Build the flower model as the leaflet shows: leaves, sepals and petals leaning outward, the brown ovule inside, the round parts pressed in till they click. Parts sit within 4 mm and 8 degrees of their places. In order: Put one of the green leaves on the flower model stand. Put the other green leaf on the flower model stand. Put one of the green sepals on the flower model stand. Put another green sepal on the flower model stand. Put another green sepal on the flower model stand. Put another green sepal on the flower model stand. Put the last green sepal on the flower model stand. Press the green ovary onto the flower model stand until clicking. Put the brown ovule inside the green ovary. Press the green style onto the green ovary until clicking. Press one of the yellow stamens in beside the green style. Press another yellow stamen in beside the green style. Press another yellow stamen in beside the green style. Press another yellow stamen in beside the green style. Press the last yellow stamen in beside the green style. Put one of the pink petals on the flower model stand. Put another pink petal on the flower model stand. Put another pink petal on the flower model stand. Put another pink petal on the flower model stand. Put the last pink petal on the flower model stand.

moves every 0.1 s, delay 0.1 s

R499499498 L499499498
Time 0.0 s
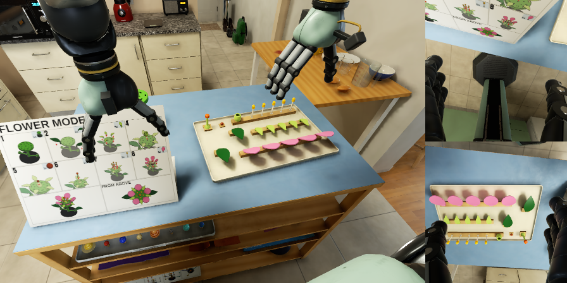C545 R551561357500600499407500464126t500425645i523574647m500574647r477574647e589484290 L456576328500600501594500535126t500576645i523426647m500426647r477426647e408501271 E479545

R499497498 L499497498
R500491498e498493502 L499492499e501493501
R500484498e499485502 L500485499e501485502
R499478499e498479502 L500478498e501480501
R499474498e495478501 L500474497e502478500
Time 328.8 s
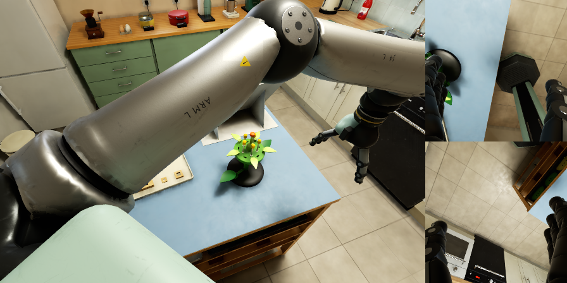C548 R633560263499600500416499555126t500425645i523574647m500574647r477574647e600483193 L589619341499600501540501408126t500576645i523426647m500426647r477426646e518529317 E534548

L496498499500500500500
hold
L499500500
hold
L498499499t500499500i500501500m500501500r500501500
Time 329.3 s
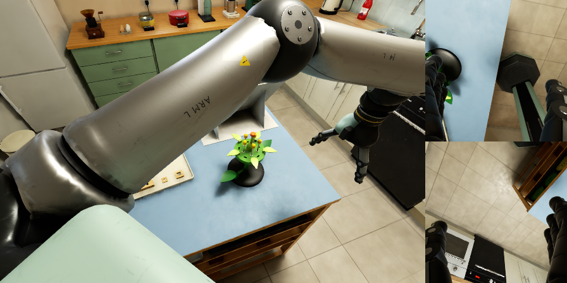C548 R633560263499600500416500555126t500425645i523574647m500574647r477574647e601483193 L589618341499600501540501408126t500576645i523426647m500426647r477426646e518529317 E534548

L489495502500494500500t500496500i500504500m500504500r500505500
L478490507500485500500t500492500i500508500m500508500r500508500
L465491513500474500500t500490500i500509500m500509500r500509500
L454496518500466500500t500490500i500510500m500510500r500510500
L447501521500460500500t500492500i500510500m500510500r500510500e455494535
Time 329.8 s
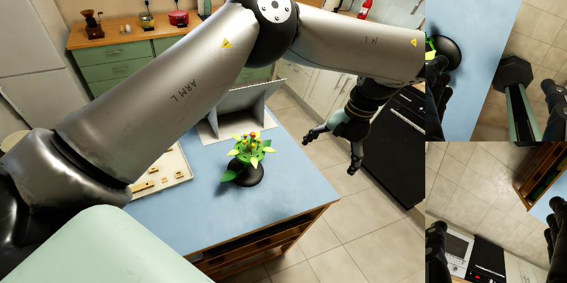C548 R633560263499600500416499555126t500425645i523574647m500574647r477574647e600483193 L581616345499600501559502420116t500568646i523434647m500434647r477434647e510526325 E534548

L444504522500457500500t500493500i500511500m500510500r500510500e452497533
L445505521500456500500t500494500i500511500m500510500r500511500e453498527
L445506521500456500500t500494499i500511500m500510500r500511500e453501523
L444506521500455501500t500493499i500511500m500511500r500511500e452506521
L443508521500456501500t500492500i500510500m500511500r500510500e452510519
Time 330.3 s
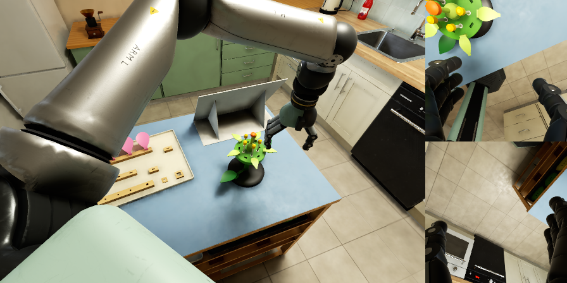C548 R633560263499600500416499555126t500425645i523574647m500574647r477574647e601483192 L553618356500600500599500486090t500558646i523451647m500450647r477451647e483524342 E534548

L444509522500456500500t500491500i500504500m500504500r500505500e454505513
L444510522500456500500t500490500i500504500m500504500r500504500e455504509
L445509522500456501500t500490500e455509507
L445510522500456501500t500497500i500503500m500503500r500503500e456512505
L444511522500456501500t500502500i500500499m500500499r500501500
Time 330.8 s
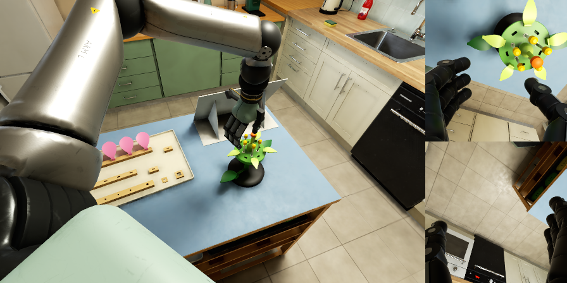C548 R633560263499600500416500555126t500425645i523574647m500574647r477574647e601483193 L523623369500600499576501565069t500546645i523460647m500459647r477460647e456528349 E534548

L445511521501457501500t500500499i500501500m500501500
L446512521501457501500t500496500m500501500
L446512521500457500500t500496500m500501500
L444513521500456500500t500494500i500503500m500504500r500503500
L445514521501456501500t500482497i500509499m500510499r500510499
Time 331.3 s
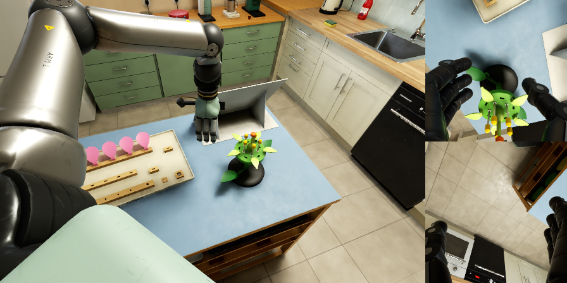C548 R633560263499600500416500555126t500425645i523574647m500574647r477574647e601483193 L494630381501600499503501600064t500543645i523461647m500461647r477461647e431536348 E534548

L446515521501456501500t500499500i500499500m500499500r500499500e473511492
L445515521501456501500t500503500r500497500
L445516521501456501500m500495500r500495500
L446518521500456501500
L445520521500456501500
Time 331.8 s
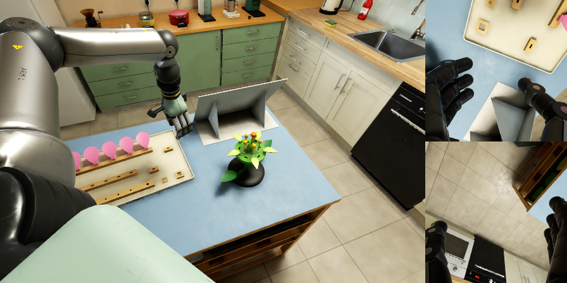C548 R634560263499600500416500555126t500425645i523574647m500574647r477574647e601483193 L464639394501600500428500570059t500539645i523462647m500462647r477462647e415544344 E534548

L446521521501456501500
L447525521501457501500
L447529521501457501500
L453532518501462501500
L461534514501469501500
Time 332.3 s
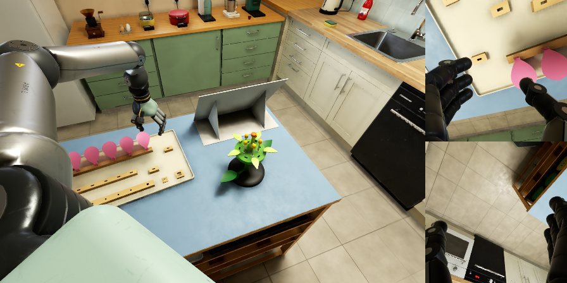C548 R634559263499600500416500555126t500425645i523574647m500574647r477574647e602483193 L434652406500600499400500493061t500540645i523461647m500461646r477461647e411553342 E534548

L475532509501480501500
L487527504501489500500
L496517501501495500500
hold
L500499498
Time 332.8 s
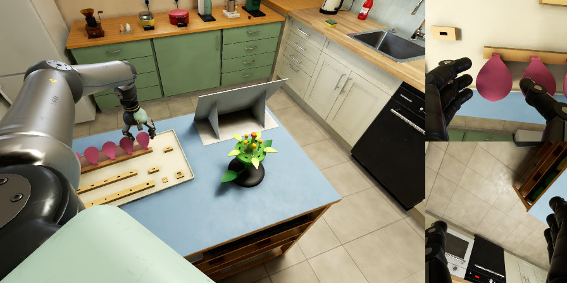C548 R634559263499600500416500555126t500425645i523574647m500574647r477574647e602483192 L422668411500600499409500459061t500540645i523461647m500461646r477461647e417563344 E534548

hold
hold
hold
hold
L503498498
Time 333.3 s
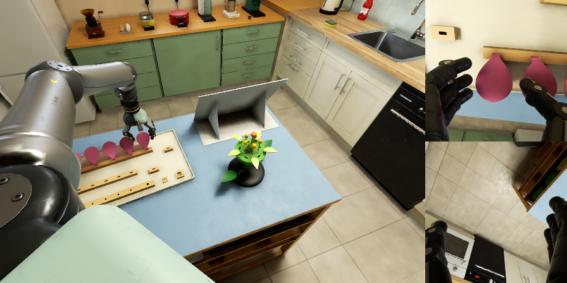C548 R634559263499600500416500555126t500425645i523574647m500574647r477574647e602483193 L422669411500600500409500459061t500540645i523461647m500461646r477461647e417563344 E534548

hold
hold
L501500498500500501500
L503512498499500504500
L504524499497500507500
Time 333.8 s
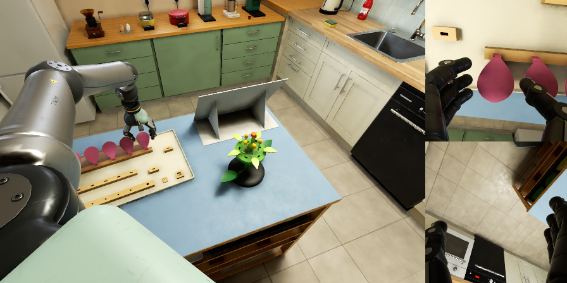C548 R634559263499600500416500555126t500425645i523574647m500574647r477574647e602483193 L423669411499600500409499459061t500540645i523461647m500461646r477461647e417563344 E534548

L503523501497500506500
L501515503
L501505502
L503498501
L500493502
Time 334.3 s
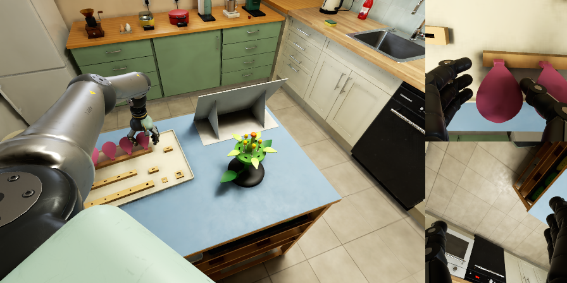C548 R634560263499600499416500555126t500425645i523574647m500574647r477574647e601483192 L423678412492600496409491459061t500540645i523461647m500461646r477461647e431572347 E534548

L496491503501500500500
L496492504e508500502
L496494504t500498500i500502500m500502500r500502500e511503502
L498495502t500497500
L497497498t500499500i500501500m500501500r500501500
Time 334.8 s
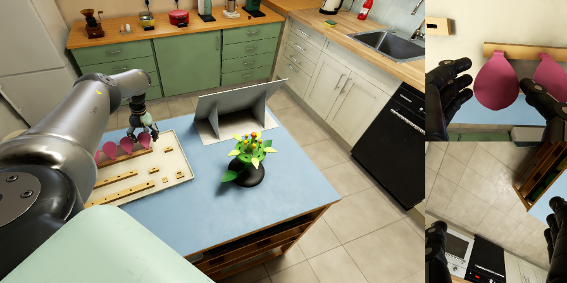C548 R634560263499600500416500555126t500425645i523574647m500574647r477574647e602483193 L422676415492600497409492459061t500540645i523461647m500462646r477461646e435572349 E534548

Li500501500m500501500r500501500
hold
hold
Lt500498500i500502500m500502500r500502500
Li500501500m500501500r500501500
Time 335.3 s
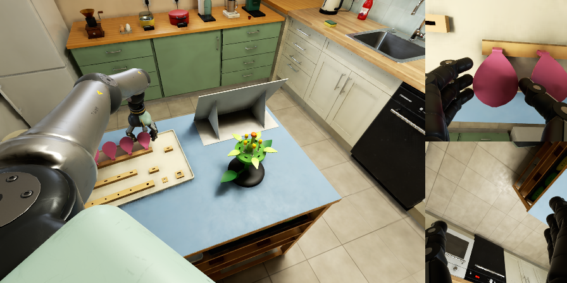C548 R634559263499600500416500555126t500425645i523574647m500574647r477574647e602483193 L421675416492600497409492459059t500539645i523463647m500462647r477463647e434572349 E534548

Lt500495500i500503500m500502500r500502500
Lt500494500m500503500r500502500
Lt500494499i500503499m500504499r500503499
L501494498i500503499m500506499
L501489498t500495499r500503500
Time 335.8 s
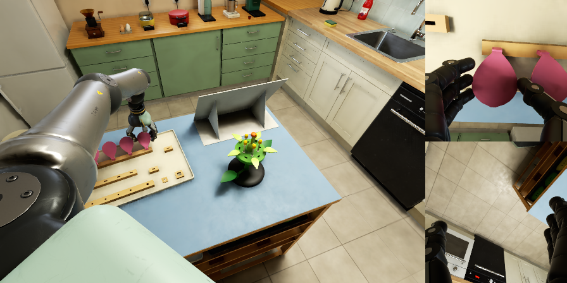C548 R634559263499600500416500555126t500425645i523574647m500574647r477574647e602483193 L421675415492600497409492459056t500536645i523466647m500462647r477465646e434572349 E534548

L502484498m500506500
L501483498t500497500m500505500
L501488498t500498500r500499500
Li500499500m500505500
Lt500499500m500504500
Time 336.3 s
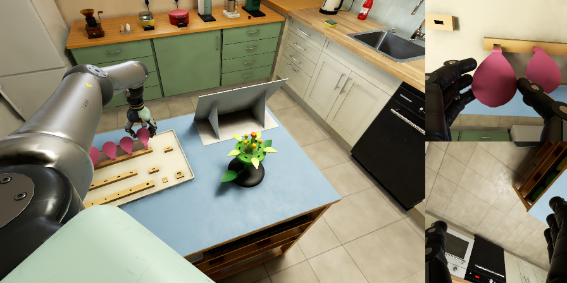C548 R634559263499600500416500555126t500425645i523574647m500574647r477574647e602483193 L422669416492600497409492459056t500536645i523468646m500462647r477468646e431567349 E534548

hold
hold
Lt500497499m500505499
L500498497t500496499i500501500m500506499r500501500
hold
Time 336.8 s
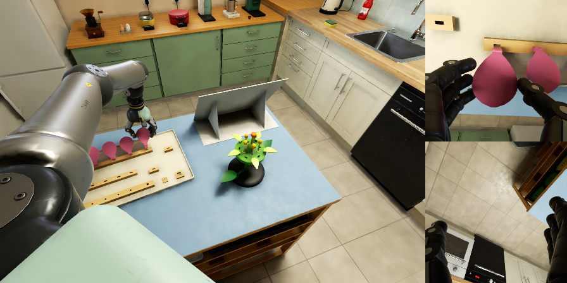C548 R634560263499600500416500555126t500425645i523574647m500574647r477574647e601483193 L422669416492600497409492459056t500537645i523467646m500463647r477467646e431567349 E534548

L500498497
Lm500505499
Lt500497500m500504500
hold
L506494496500498500500t500498500i500499500r500499500
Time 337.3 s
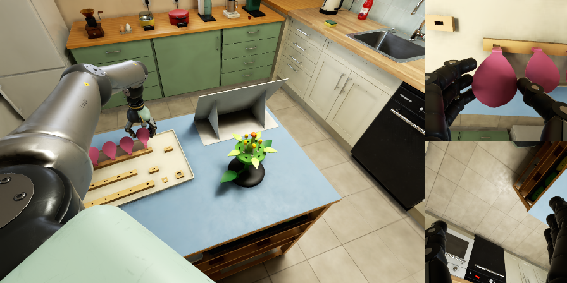C548 R634559263499600500416500555126t500425645i523574647m500574647r477574647e602483193 L422669415492600497409492459056t500536645i523468646m500462647r477467646e430566348 E534548

L515486493500496499500
L527479489500493499500
L542476484500488499500
L553476480501485499500m500505499
L558476479501484498500t500496499i500501500m500506499r500501500e496485500
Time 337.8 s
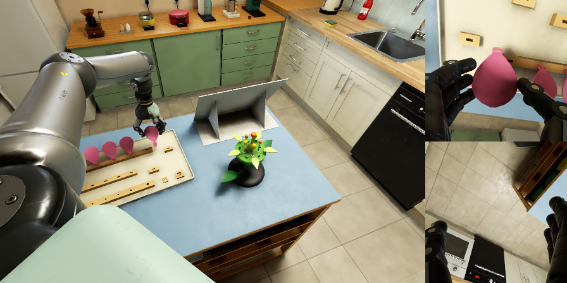C548 R634559263499600500416500555126t500425645i523574647m500574647r477574647e602483193 L437660411494600496416493446056t500537645i523467646m500462647r477467646e424560347 E534548

L560476479501484498500e503488502
L561477479501483498500e510486504
Re501499503 L560478479501483498500t500497500m500504499e517484506
L561478479501483498500e522484506
L559479479501483499500t500498500i500499500r500499500e526486507
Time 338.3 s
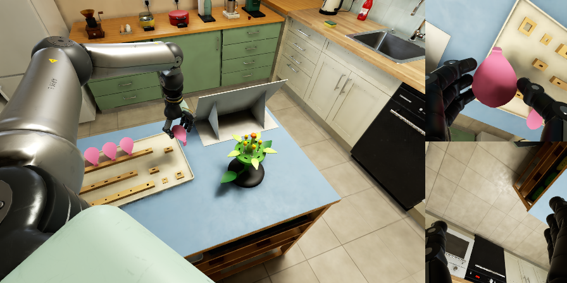C548 R634560263499600499417500555126t500425645i523574647m500574647r477574647e602482193 L469648400499600498436497423056t500536645i523468646m500463647r477467646e425552348 E534548

L561477479501483498500m500504500e530484507
L561479478501483498500e532483506
L561481478501483499500t500497500m500505500e537489506
L558482480501484499500t500496499i500501500m500506499r500501500e538494505
L552486482501486499500t500495499e538492503
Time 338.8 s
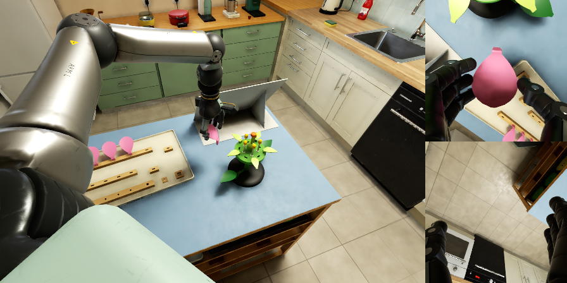C548 R634560263499600500416500555126t500425645i523574647m500574647r477574647e601483193 L502637389501600500463501407056t500537645i523467646m500463647r477467646e439544351 E534548

L539493486501489499500e532492501
L526501490501492499500t500496500m500505500e522496500
L512505495501496499500t500498500m500504500
L503503498i500499500r500499500
Lt500499500
